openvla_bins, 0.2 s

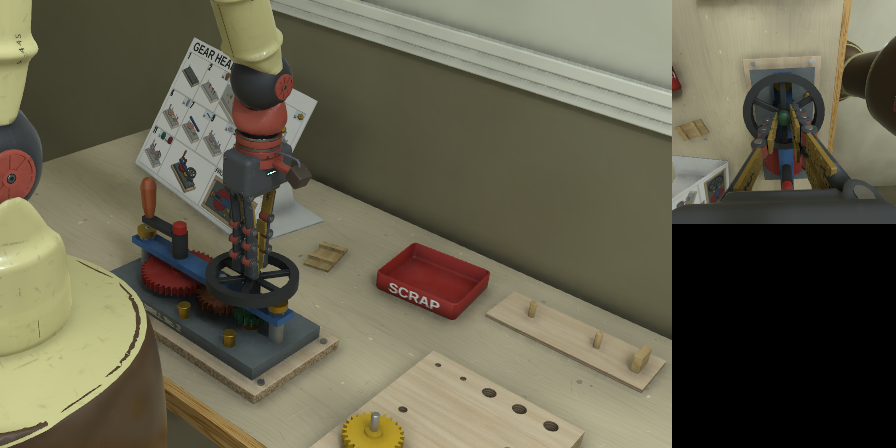R -122 51 1255, -9 87 48, -64 32 -70, 20. Base. Camera 823, 8 -87 -48

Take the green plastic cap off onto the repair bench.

129 119 123 128 128 128 22 128 128 128
